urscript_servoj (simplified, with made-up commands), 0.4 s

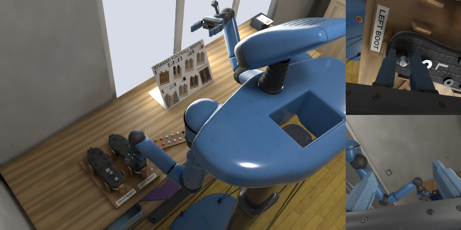R joints 17 47 80 117 -110 148, 565 -167 1445, -26 96 13, 93 29 -24, 94. L joints 17 -5 110 0 -105 -92, 389 310 932, 0 0 -100, 97 25 0, 26. Torso joints 809. Base. Camera -356 683 2388, 49 -38 -79, -57 -82 4
right: servoj([0.2942, 0.8272, 1.3927, 2.0364, -1.9213, 2.5884])
right: rq_move(0)
left: servoj([0.2954, -0.0827, 1.9187, -0.0028, -1.8378, -1.6136])
left: rq_move(183)
set_torso([0.809])
set_base([0.000, 0.000, 0.0000])

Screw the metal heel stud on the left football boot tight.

left: servoj([0.2984, -0.0830, 1.9176, -0.0010, -1.8377, -0.7635])
set_base([0.000, 0.000, 0.0003])
